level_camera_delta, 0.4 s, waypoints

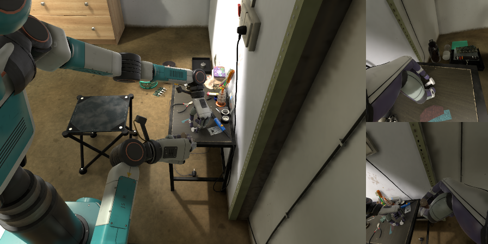R 0 582 493, 18 57 80, 98 1 -22, 14, tips 15 33 122, 23 63 122, 6 63 122, -8 29 68, -17 31 61. L 52 788 730, -28 94 -21, -60 0 80, 11, tips 15 -26 122, 15 -69 123, 6 -36 87, -9 -31 78, -18 -32 71. Camera 1223, 0 72 70, 100 0 0

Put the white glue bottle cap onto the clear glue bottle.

R500500501500500500486t501505499i500498499m500497499r500500499l501500501 L500501500500500500492t499494500i500503500m500499500r499500499l501499500
